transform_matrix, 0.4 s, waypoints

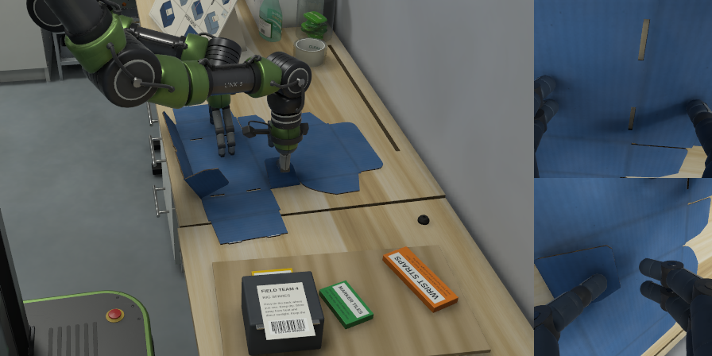R 545 30 56, 6 56 -83, 2 83 56, 29, tips 0 -23 145, 12 23 147, -12 23 147. L 440 179 18, 5 -1 -100, -7 100 -1, 120, tips 0 69 146, 12 -68 147, -12 -68 146. Base. Camera 222 -1193 922, 19 78 -60, 98 -21 3
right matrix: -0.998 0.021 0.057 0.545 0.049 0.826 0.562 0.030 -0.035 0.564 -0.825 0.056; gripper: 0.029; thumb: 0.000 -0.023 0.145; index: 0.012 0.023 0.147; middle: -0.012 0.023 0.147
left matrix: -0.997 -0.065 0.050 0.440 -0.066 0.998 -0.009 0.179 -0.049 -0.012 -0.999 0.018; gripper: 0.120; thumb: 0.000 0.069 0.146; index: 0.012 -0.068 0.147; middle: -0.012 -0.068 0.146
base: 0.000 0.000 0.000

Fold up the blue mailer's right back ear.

right matrix: -0.998 -0.003 0.056 0.549 0.024 0.874 0.486 -0.018 -0.050 0.486 -0.872 0.072; thumb: 0.000 -0.023 0.146; index: 0.012 0.023 0.146; middle: -0.012 0.023 0.146
left matrix: -0.996 -0.066 0.052 0.438 -0.065 0.998 0.022 0.179 -0.053 0.019 -0.998 0.005; gripper: 0.105; thumb: 0.000 0.065 0.147; index: 0.012 -0.059 0.149; middle: -0.012 -0.069 0.146
